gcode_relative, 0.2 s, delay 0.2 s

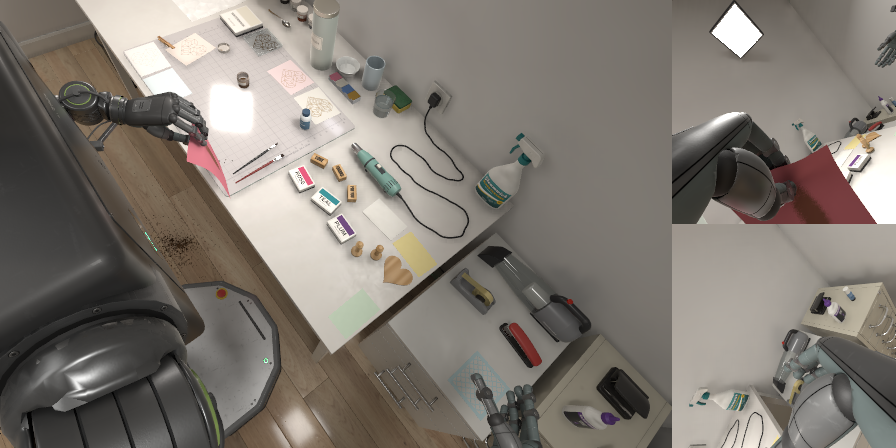R 492 -542 1060, 64 74 -20, 62 -65 -43, 114, tips 18 -13 147, 25 124 148, 5 125 149, -15 125 145, -33 123 122. L 328 294 991, 54 -39 -75, -60 44 -67, 0, tips 18 -49 146, 25 -65 148, 5 -64 148, -15 -61 145, -33 -64 130. Camera 172 -311 1752, 35 27 -90, 78 -61 12

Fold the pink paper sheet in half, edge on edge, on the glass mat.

T1 G91 G1 X0.1 Y-0.3 Z-0.2
T2 G91 G1 X14.4 Y-38.3 Z-4.7 A-0.6 B1.6 C0.3 S0.0
